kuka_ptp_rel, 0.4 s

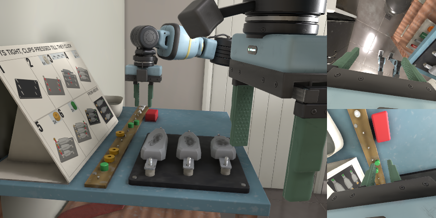R joints 135 63 -92 84 94 -98 -56, 555 -457 78, 0 0 -100, -97 24 0, 31. L joints 146 43 -86 103 109 -104 63, 492 207 183, 0 0 -100, 0 -100 0, 110. Torso joints 275. Base. Camera 640 464 303, -16 -95 -25, -99 15 3

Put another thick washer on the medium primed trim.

R: PTP_REL {A1 -0.46, A2 2.69, A3 0.67, A4 -13.84, A5 -2.77, A6 -0.76, A7 -16.69}
L: PTP_REL {A1 0.05, A2 -0.03, A3 0.03, A4 -0.04, A5 0.03, A6 -0.05, A7 0.00}
